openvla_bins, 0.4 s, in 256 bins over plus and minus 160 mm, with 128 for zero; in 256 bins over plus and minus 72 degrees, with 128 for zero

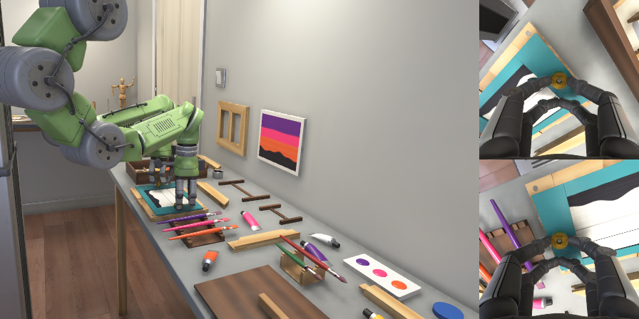R -161 130 1005, -7 97 24, -23 -25 94, 21, tips 18 -17 146, 18 19 146, -18 5 142, -18 -5 142. L -266 78 1178, -7 97 24, 23 -22 95, 20, tips 19 18 145, 18 -18 146, -18 -5 140, -18 5 140. Base. Camera 419, 7 -97 -25

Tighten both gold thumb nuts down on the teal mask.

128 130 122 125 169 139 12 128 130 126 128 125 125 128 126 127 128 130 128 125 129 122 125 169 138 10 127 127 128 128 129 127 128 129 128 128 127 128 128 128 128
